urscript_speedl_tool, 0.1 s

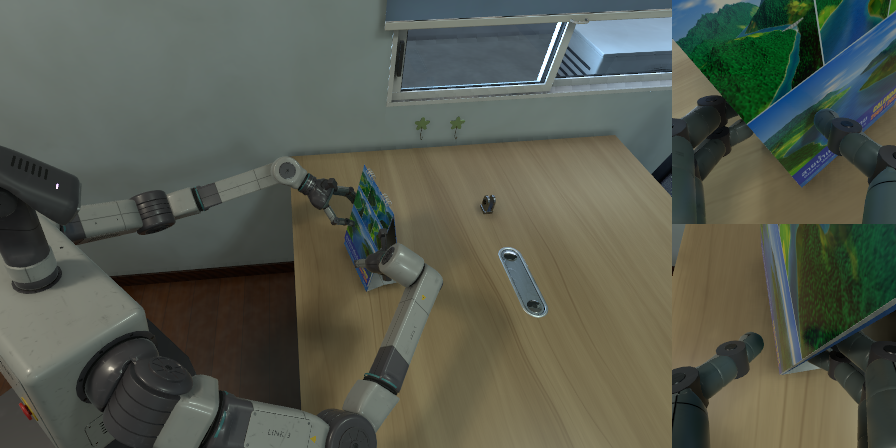R 98 937 734, -18 75 63, 98 6 21, 30, tips 0 -24 145, 12 23 146, -12 23 146. L 51 907 886, 82 54 -18, -35 23 -91, 45, tips 0 32 145, 12 -31 147, -12 -31 147. Camera 1059, 0 73 68, 100 0 0

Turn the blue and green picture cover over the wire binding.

speedl(in_tool([-0.016, 0.006, -0.015, 0.00, 0.00, 0.00]), a=5) # right
rq_move(195) # right
set_thumb([0.000, 0.000, 0.000]) # right
set_index([0.000, 0.000, 0.000]) # right
set_middle([0.000, 0.000, 0.000]) # right
speedl(in_tool([-0.049, -0.051, -0.045, 0.00, 0.00, 0.00]), a=5) # left
rq_move(163) # left
set_thumb([0.000, 0.000, 0.000]) # left
set_index([0.000, 0.000, 0.000]) # left
set_middle([0.000, 0.000, 0.000]) # left
